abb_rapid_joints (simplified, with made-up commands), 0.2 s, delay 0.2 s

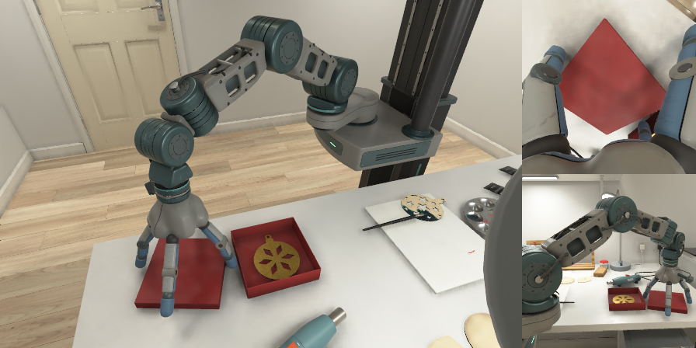R joints -28 -2 55 63 -10 56 -125, 648 374 788, 4 13 -99, -96 30 0, 160, tips 0 -93 158, 124 0 138, 0 93 158, -124 0 138. Torso joints 512. Camera 604 783 1287, -22 -77 -59, -96 28 -1
MoveAbsJ [-27.9,-2.0,54.5,63.0,-9.9,56.4,-124.5], v10, fine, tool0;
g_MoveTo 160.4;
Set_thumb [0.0,-93.0,157.7];
Set_index [124.0,0.0,138.0];
Set_middle [0.0,93.2,157.6];
Set_ring [-124.2,0.0,138.0];
Set_torso [512.4];

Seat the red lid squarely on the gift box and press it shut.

MoveAbsJ [-27.8,-2.1,55.2,63.2,-9.6,55.4,-124.7], v20, fine, tool0;
Set_thumb [0.0,-92.8,158.0];
Set_index [124.1,0.0,137.9];
Set_middle [0.0,92.2,157.6];
Set_ring [-124.0,0.0,138.6];
